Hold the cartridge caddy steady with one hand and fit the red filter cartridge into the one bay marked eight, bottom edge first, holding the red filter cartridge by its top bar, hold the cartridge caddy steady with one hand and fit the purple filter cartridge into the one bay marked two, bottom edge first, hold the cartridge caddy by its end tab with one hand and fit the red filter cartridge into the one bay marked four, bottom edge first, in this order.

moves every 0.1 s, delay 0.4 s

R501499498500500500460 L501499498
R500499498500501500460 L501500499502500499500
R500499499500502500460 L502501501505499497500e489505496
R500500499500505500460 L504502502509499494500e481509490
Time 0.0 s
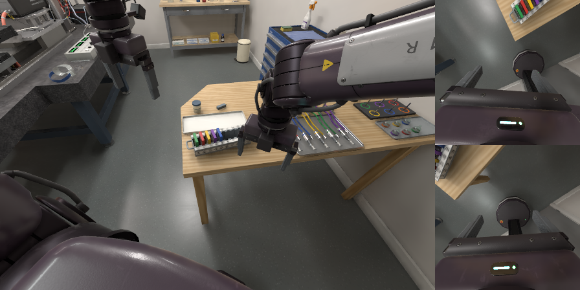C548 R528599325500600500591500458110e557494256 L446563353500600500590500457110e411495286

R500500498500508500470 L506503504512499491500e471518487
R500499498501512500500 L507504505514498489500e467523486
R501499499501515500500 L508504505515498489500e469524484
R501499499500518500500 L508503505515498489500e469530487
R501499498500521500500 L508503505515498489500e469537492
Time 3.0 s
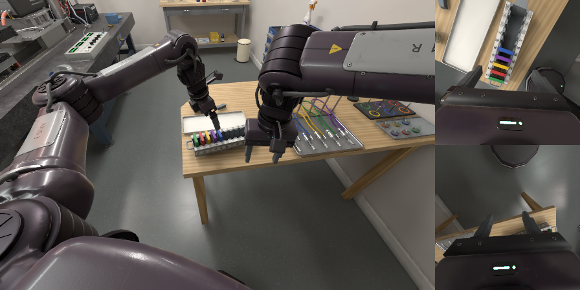C548 R528599324500600500401500515064e575511267 L493618388519597512547502412110e426553331

R500499498500507500500 L510523507497506507500e569513493
R500499499500506500500e498501501 L507520504499504504500e550515491
R501499498500504500500 L504514501e527513494
R499499498 L499509498e512508498
L498505495500500501500
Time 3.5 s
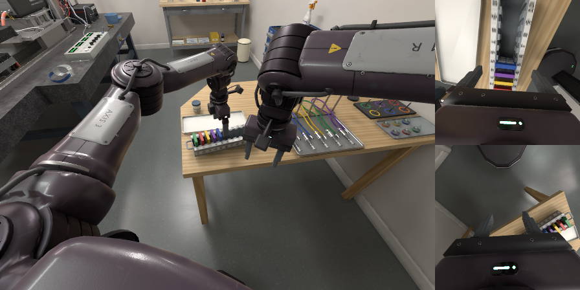C548 R527598324500600500408500539064e574511267 L502632395501600500531499405110e463550332

hold
hold
L499499496
hold
R501499498
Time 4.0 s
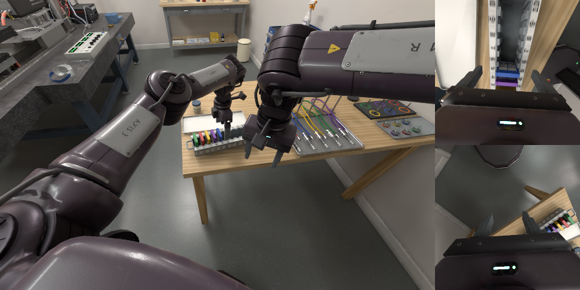C548 R527599324500600499409500542064e574511267 L503637397500600500530500405110e471554331

R501498497
hold
hold
hold
L499508495
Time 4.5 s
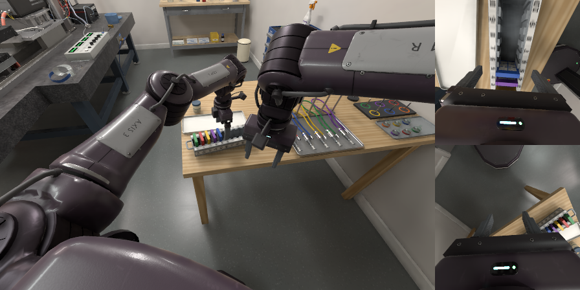C548 R528599324500600500409500542064e575511267 L503637397500600500530500405110e471554331

L499517494501501499500e494507502
L498521494e494508501
R500500498 L498519496e503511499
L499516496e508513497
L500511496e508511497
L500504497
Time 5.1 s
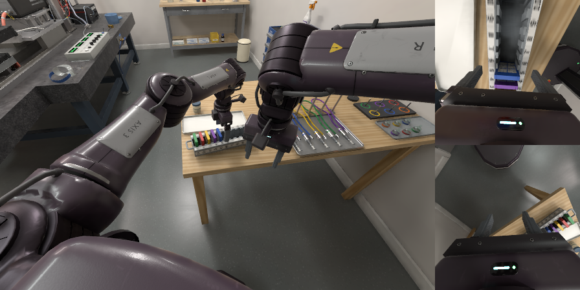C548 R528599324500600500409500542064e574511267 L503643396500600500529500404110e467556332

L499501496
hold
L499499496500500500460
L499499496500500500460
L500499496500500500460
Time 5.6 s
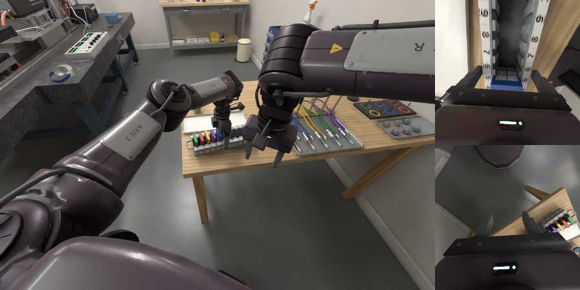C548 R528599324500600500409500542064e575511266 L503649396500600500529500404110e468559331

hold
L499498496500500500460
L499498496500500500490
L499498496500500500490
L499499496500500501490
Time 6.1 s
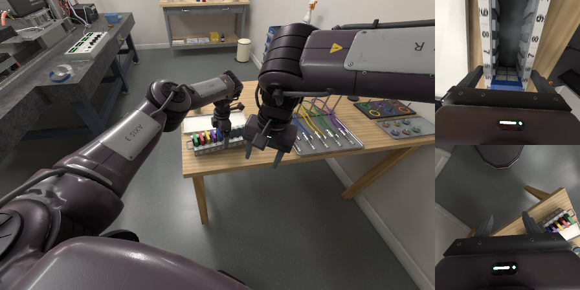C548 R528599324500600500409500542064e575511267 L503649396501600500529500404099e469559331

hold
hold
hold
L499498496500499500500
hold
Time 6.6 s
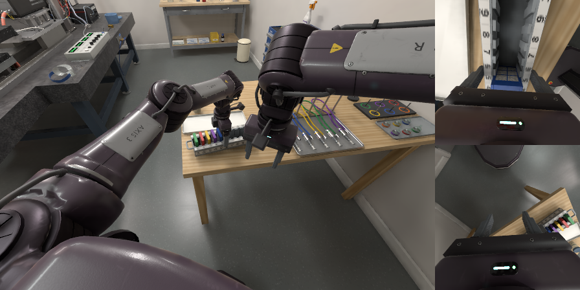C548 R528599324500600500409500542064e575511267 L503649396500600500529500404099e470559331

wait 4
L500499493500503500500
L501499491500507500500
L502499490500509500500
L503499489500510500500
L504499489500511500500
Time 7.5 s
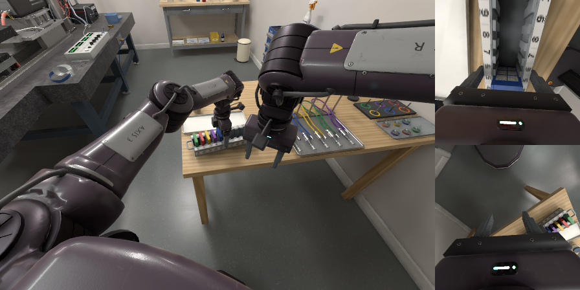C548 R528599324500600500409500542064e575511266 L503649396500600500529500404099e469559331

L504499489500511500500
L504499489500510500500
L503499490500510500500
L504499490500511500500
L503499491500510500500
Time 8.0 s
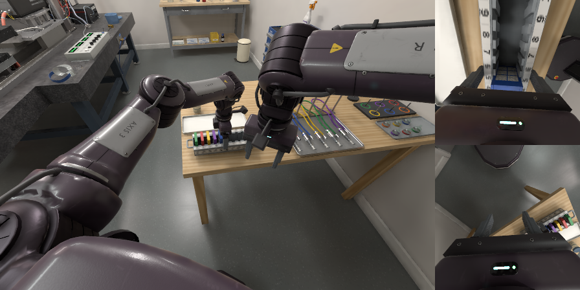C548 R528599324500600500409500542064e575511267 L505649392500600500511500401099e464556332

L502499492500508500500
L502499493500506500500
hold
L501499497500501500511
hold
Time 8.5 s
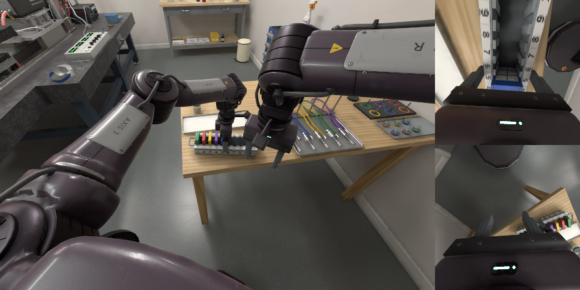C548 R528599324500600500409500542064e575511267 L507649388500600500492500400099e462554333

hold
hold
hold
hold
hold
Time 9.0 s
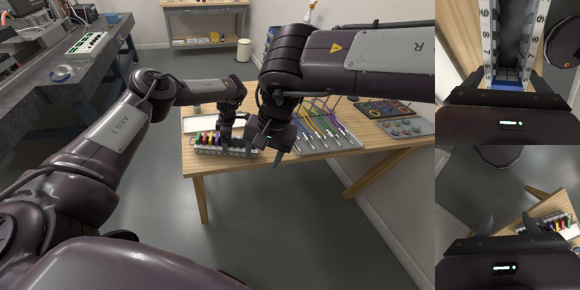C548 R528599324500600500409500542064e575511267 L508649387500600500488500401109e461554333

hold
L499498497
L499497496
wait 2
R502501502501503501500 L500490498
R503504506501506502500 L500479498
R505507510501508503500 L500468498
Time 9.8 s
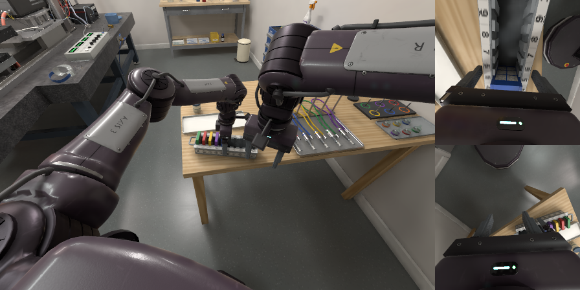C548 R528599324500600500409500542064e575511267 L507649386500600500488500401110e461553333

R507509514501510504500 L500462497500499500460
R508509517501512505500 L497467498500494500460
R508510518501514506500 L493478498500489500460
R508511519502514506500 L491489499500485500500
R507511519502513506500 L491497500500483500500e500499500
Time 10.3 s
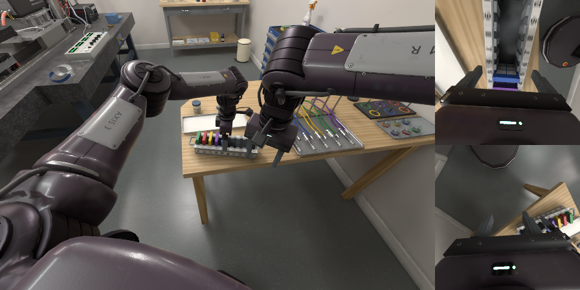C548 R529601328496600501414497551064e577514268 L507639386500600500488500401110e458546333

R508510519502513505500 L491501499500483501460e501497499
R508510519502514505500 L491500499500483500460e500499500
R508510519502514506500 L491500499500483500460e499503501
R508510519502513506500 L490500499500483500463e498504501
R508510519502513506500 L491501499500483500500
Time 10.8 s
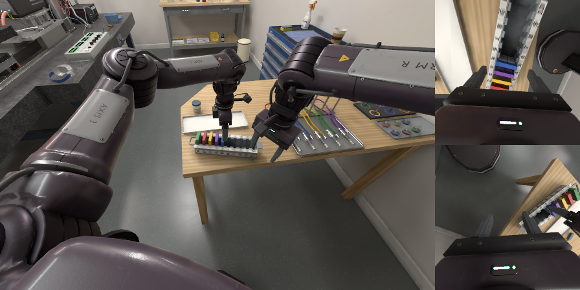C548 R533607339486599505431487571064e581523271 L503631387500600500513500401077e454543333

R508510519501514505500 L491501499500483500500
R508510519501514505500 L491501499500483500500e498501500
R508510518502513506500 L491501499500483500500e501499500
R509510518502513506500 L490500499500482501500e500501500
R509510519502514505500 L491500499500483501500
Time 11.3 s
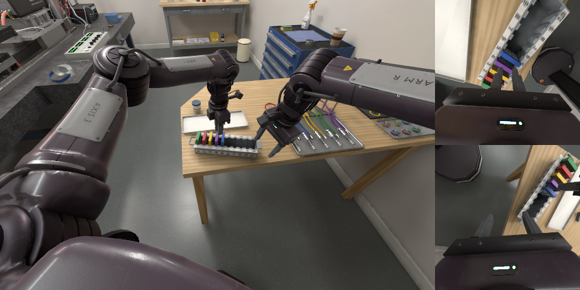C548 R538613351478597513453478586064e584531274 L498631388500600500545500411018e449544333

R508510519502514505500 L491500499500483500500
R508510520502513506500 L490500499500483500500
R509510519502513506500 L491501499500483500500e499501500
R509510519502514505500 L491501499500483500500e501499500
R509511519501514505500 L491500499500483500500e499501500
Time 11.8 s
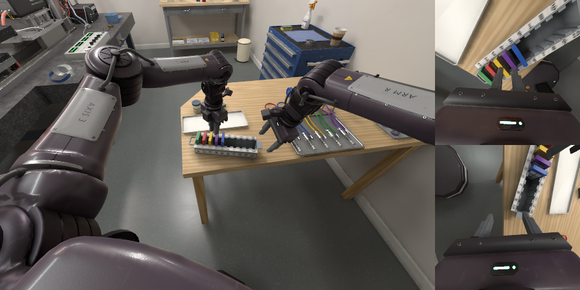C548 R542619362473594522480473594064e585540276 L493632388499600500572500430018e445544333

R508513518501513506500 L491500499500483500500
R508519517502512505500 L491500499500483500500
R508526515502511504500 L491500499500483500500
R505529509501508503500 L492500499500484500500
R503527504501504502500 L493502499500486501500
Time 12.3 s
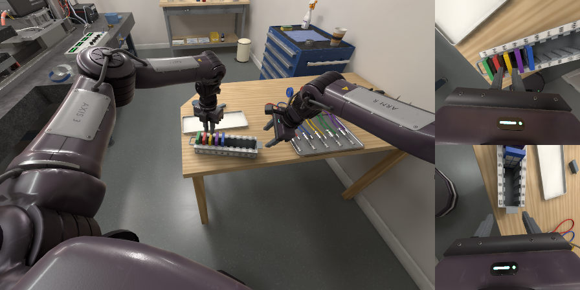C548 R547626374470590531508470595064e582549279 L488633389500600500591500458018e442544333

R502520501 L495505498500491501500
R502512498501501500500 L498507498500496500500
R500504497 L499505498
R500500497
hold
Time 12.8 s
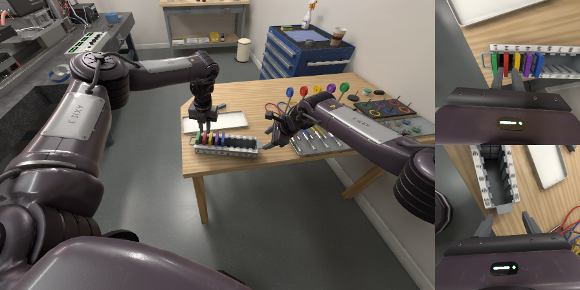C548 R549640381469588537523469592064e578560281 L484635389499600500599501486018e439546333

hold
hold
hold
R500499497
R500499496 L501499498
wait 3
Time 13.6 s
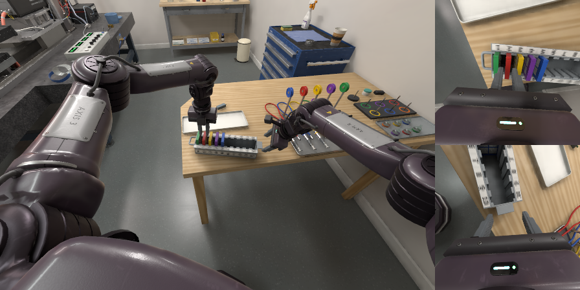C548 R550643381469587538524469592064e578561280 L483637389499600499599500488018e439547333

R499506499
R498513500
R497515501
R497512502
R496511501
R497508501
